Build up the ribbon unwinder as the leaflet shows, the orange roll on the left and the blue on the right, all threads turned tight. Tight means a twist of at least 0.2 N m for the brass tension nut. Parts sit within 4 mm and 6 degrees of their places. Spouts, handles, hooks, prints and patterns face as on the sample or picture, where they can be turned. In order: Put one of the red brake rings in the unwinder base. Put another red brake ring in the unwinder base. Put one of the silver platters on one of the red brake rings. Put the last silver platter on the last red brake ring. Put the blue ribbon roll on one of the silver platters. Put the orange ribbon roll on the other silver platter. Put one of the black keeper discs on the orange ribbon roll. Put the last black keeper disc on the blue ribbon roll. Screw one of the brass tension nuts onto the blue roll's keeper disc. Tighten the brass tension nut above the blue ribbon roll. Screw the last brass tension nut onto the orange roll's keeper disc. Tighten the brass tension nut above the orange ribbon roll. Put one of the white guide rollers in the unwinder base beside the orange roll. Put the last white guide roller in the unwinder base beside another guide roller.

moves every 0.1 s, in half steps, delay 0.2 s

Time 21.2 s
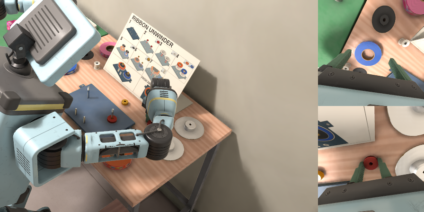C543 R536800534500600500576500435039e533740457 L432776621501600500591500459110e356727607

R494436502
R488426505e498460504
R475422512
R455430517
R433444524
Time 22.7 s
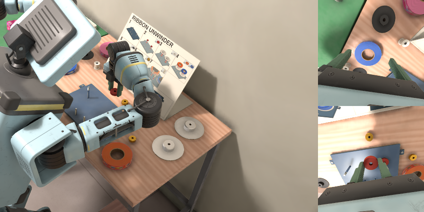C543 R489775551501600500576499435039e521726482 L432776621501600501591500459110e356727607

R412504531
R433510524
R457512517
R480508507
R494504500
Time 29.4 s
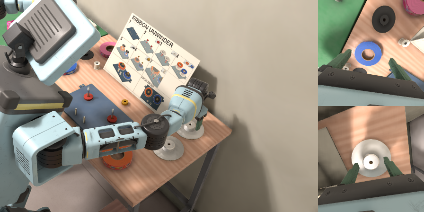C543 R578793536510599510566500425072e530738466 L432776621501600500591500459110e356726607

hold
hold
R500498500500498500460
R500500500500498500460
R500500500500500500460
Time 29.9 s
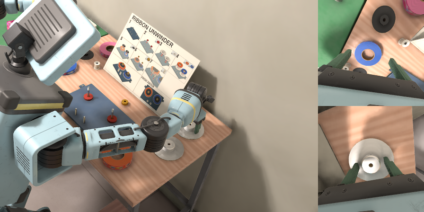C543 R578798536511599510566500425072e530740466 L432776621501600500591500459110e356726607

R500500500500502500460
R500500500500500500490
R500500500500500500490
R500500500500500500490
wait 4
R500480500
R500458500
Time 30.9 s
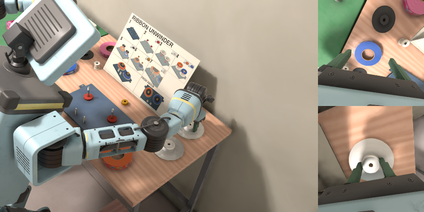C543 R578797536510599510567500426051e530740466 L432776621501600500591500459110e356726607

R500432500
R496416498
R492406493e503452482
R481414485e506454470
R456444475500498500500
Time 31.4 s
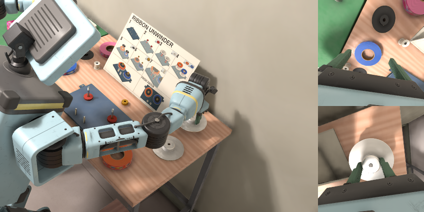C543 R577782535511599510567500426051e530735465 L432776621501600500591500459110e356726607

R430476470
R410498473
R399500486
R394500496e504494470
R390500501
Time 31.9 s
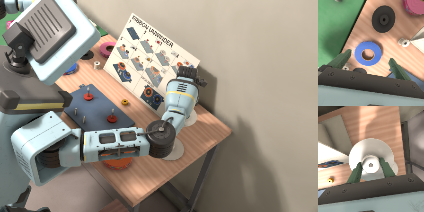C543 R561773529511599510568500426051e534729451 L432776621501600500591500459110e356726607

R390500503
R392500507
R390500509
R390500507
R390498507e494490530
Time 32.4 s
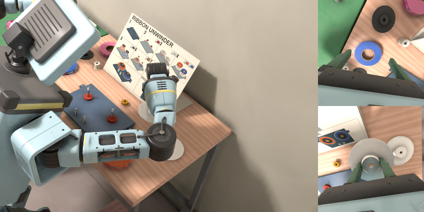C543 R532773529511599509567499426051e534729448 L432776621501600500591500459110e356726607

R392498507e492486535
R394500504
R398502504
R416506505
R444508503
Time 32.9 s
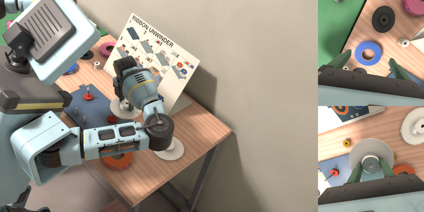C543 R503774531511599509567499426051e532727456 L432776621501600501591500459110e356726607

R470508502500502502500
hold
R498498500500500500500
hold
R500498500
R502506500
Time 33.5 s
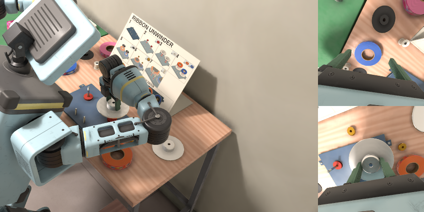C543 R492775531511599509567499426051e530727463 L432776621501600500591500459110e356726607

R502514500
R502518500
R500516500
R500520500
R500526500
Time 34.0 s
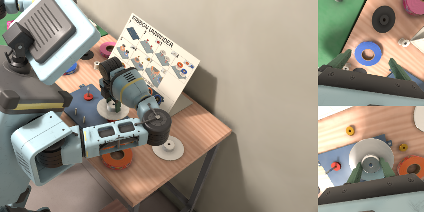C543 R493778531511599509567499426051e531729463 L432776621501600500591500459110e356726607

R500536500e502510498
R500544500
R500544500
R500540500
R500524500
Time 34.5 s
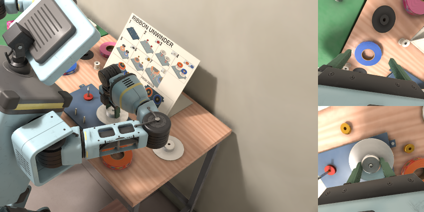C543 R493788531511599509567499426051e531732463 L432776621501600500591500459110e356726607

R500510500
hold
hold
R500500500500500500513
hold
hold
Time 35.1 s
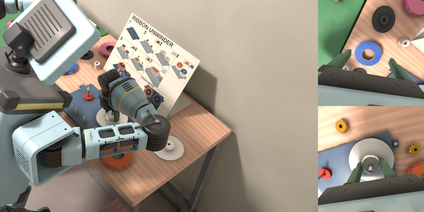C543 R493792531511599509567499426051e531736463 L432776621501600500591500459110e356726607

hold
R500494500
R500476500
R500454500
R502432500
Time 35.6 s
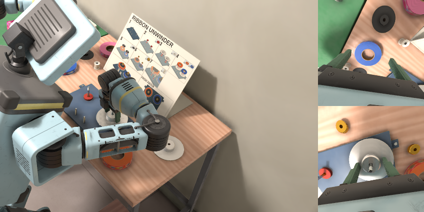C543 R493791531511599509567499426064e531736464 L432776621501600500591500459110e356726607

R514426493500500500508
R545444479498500502500
R576470465496500504500e516486437
R596490456494498504500e517498425
R599498456494498504500e514502427
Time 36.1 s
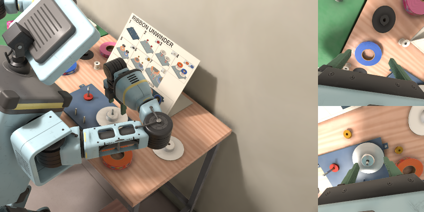C543 R499776528510599508567499426072e532729460 L431776621501600500591500459110e356726607

R597502454496500506500
R599500454496500504500
R599502454494498504500
R597504456494498504500
R596516456496500504500
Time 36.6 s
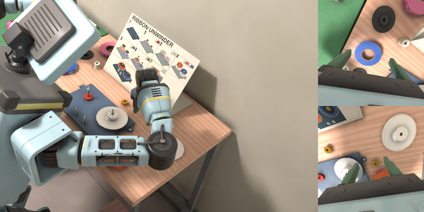C543 R525775516505600504568500427072e535730440 L432776621501600500591500459110e356726607

R592532458496500504500e500512468
R580552463496500502500e498514474
R562562472496500502500e499520486
R541554483e500518492
R523544489e500516494
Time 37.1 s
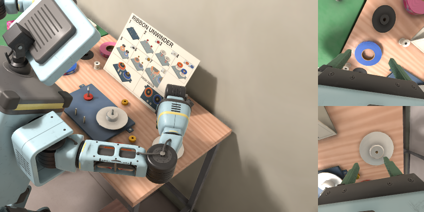C543 R549783506500600501568501427072e535733430 L432775621501600501591500459110e356726607

R510516495
R502504500
hold
hold
R498514500500498500500
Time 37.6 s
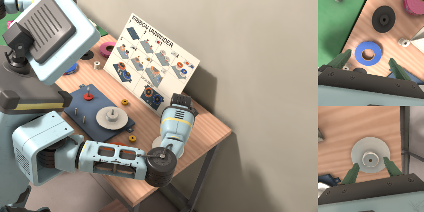C543 R553791504500600500568500427072e535736429 L432776621501600501591500459110e356726607

R498530500500496500500
R498536500
R500532502500498500500
R500520500
hold
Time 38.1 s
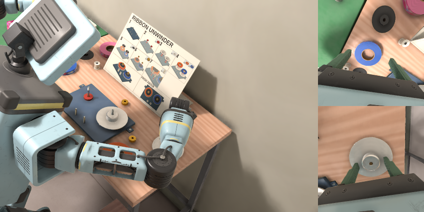C543 R553796504500600500570500428072e535738429 L432776621501600500591500459110e356726607

hold
R500500500500500500460
R500500500500500500460
R500500500500500500460
R500500500500500500460
R500500500500500500490
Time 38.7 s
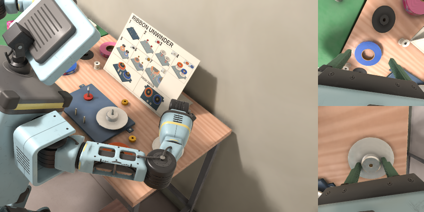C543 R553798504500600500570500429052e535739429 L432776621501600500591500459110e356726607

R500500500500500500490
R500500500500500500490
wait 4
R500480500
R498456502
R494430506
R487416509
R471414520e501464516
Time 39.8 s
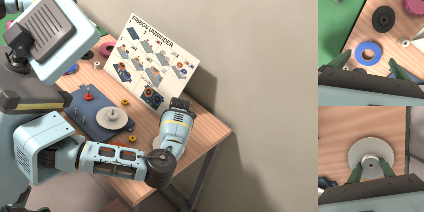C543 R553794504500600500570500429051e535738429 L432776621501600500591500459110e356726607

R452426531e499464522
R432448542e500474536
R417466553e501486544
R409488558e499496554
R407490560e496494560
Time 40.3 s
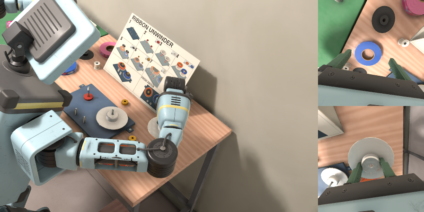C543 R543775510500600500570500429051e535729434 L432775621501600501591499459110e356725607

R405496560e492488565
R405502558
R405500558
R405500558
R407500558
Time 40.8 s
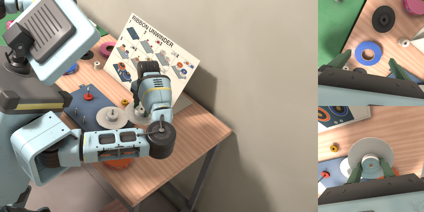C543 R518773526500600500570499429051e534728451 L432776621501600500591500459110e356726607

R407498560e469492582
R407498560e463490582
R405498558e459490579
R405498558e453494579
R407498558e447494577
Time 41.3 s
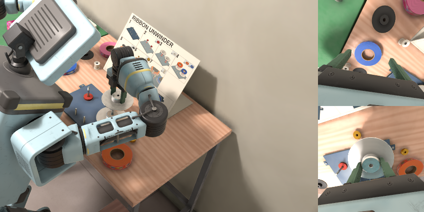C543 R493773542500600499570499429051e526727473 L432776621500600500591500459110e356726607

R409500556e442494574
R415502551
R434508540
R458510527
R481508513
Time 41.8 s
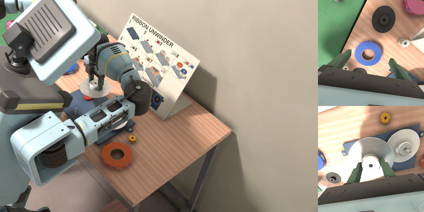C543 R469774557501600499570499429051e512725494 L432776621501600500591500459110e356726607

hold
hold
hold
R500508498
R500516498
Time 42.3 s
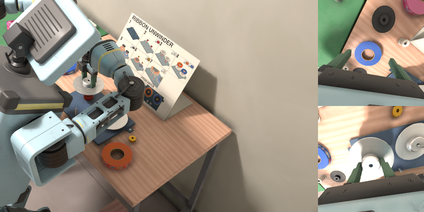C543 R463776561500600500570499429051e507726498 L432776621501600500591500459110e356726607

R502518500
R502516500
R500522500
R500530500
R500538500
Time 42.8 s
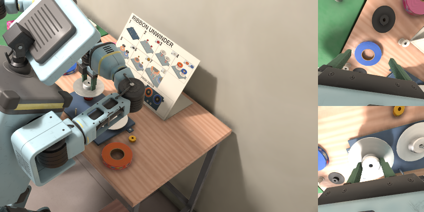C543 R463779560500600500570499429051e508729498 L432776621501600500591500459110e356726607

R500544500
R500544500e500516500
R500536500
R500520500
hold
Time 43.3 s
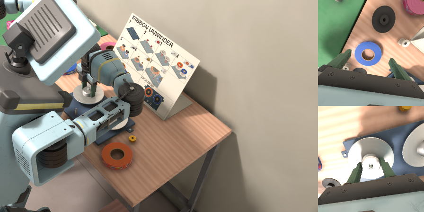C543 R463790560500600499570499429051e508734498 L432776621501600500591500459110e356726607

hold
R500500500500500500513 L498516500
R500498500 L496534500
R500480500 L494554500500498500500
R500458500 L494564500
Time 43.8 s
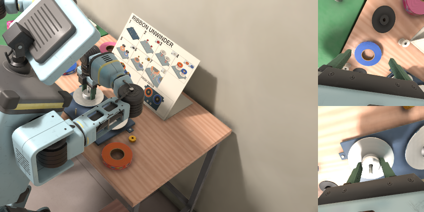C543 R464793560500600500570500429057e508735498 L432777621501600501591500459110e356726607

R500434500 L494558500
R506422494500500500540 L496540500500500498500
R524438466500500500540 L498520500
R544464437500500500531e551476445
R559486418
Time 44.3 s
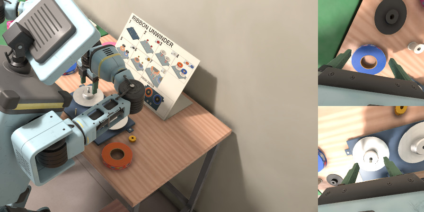C543 R464780560500600500570500429079e508729497 L430791621501600501592499460110e354732607

R563496412
R563502410
R565502412
R565502410e548498399
R563500410498498500500
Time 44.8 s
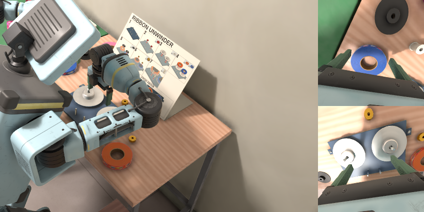C543 R478775539500600500570500429110e524727478 L430792621501600500592499460110e354732607

R563498412
R565500412
R565502410
R565500410
R565500410
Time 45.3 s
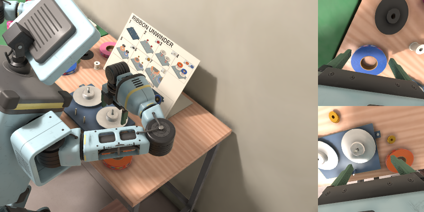C543 R495776515500600500571500429110e534728449 L430792621501600500592499460110e354732607

R563500410
R563500412500498500500e481502389
R559500418
R546500435
R529502456
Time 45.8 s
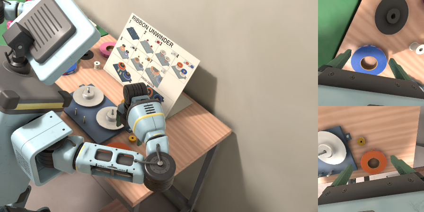C543 R512776491500600500571500430110e533731417 L430792621501600500592499460110e354732607

R515500479
hold
hold
hold
L500514500500498500500
L500530500500496502500
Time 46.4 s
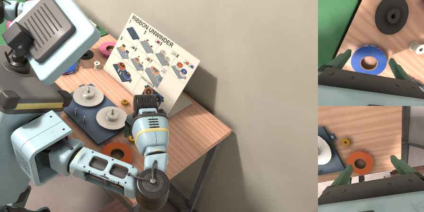C543 R519776481500600500572500430110e529732405 L430792621501600500592499460110e354732607

L500536500
L500532500
L500518500
L500506500
hold
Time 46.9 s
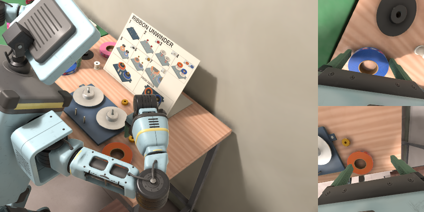C543 R519776481500600500571500430110e529732405 L430798621500600501592500462110e355735607

L500500500500500500460
L500500500500500500460
L500500500500500500460
L500500500500500500490
L500500500500500500490
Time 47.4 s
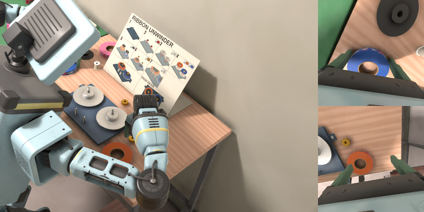C543 R519776481500600500571500430110e529732405 L430799621500600501592500462105e355735608

L500500500500500500490
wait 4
L500480500
L502458500
L506436496
L509422487
L522420475e514460499
L534428460e532466500
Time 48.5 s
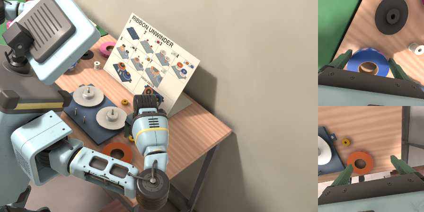C543 R519776481500600500571500430110e529732405 L431789620501600501592500462105e355732607

Re500496500 L548446441e544474499
L560466426e556478499
L567484420
L567496418
R502500500 L567500416
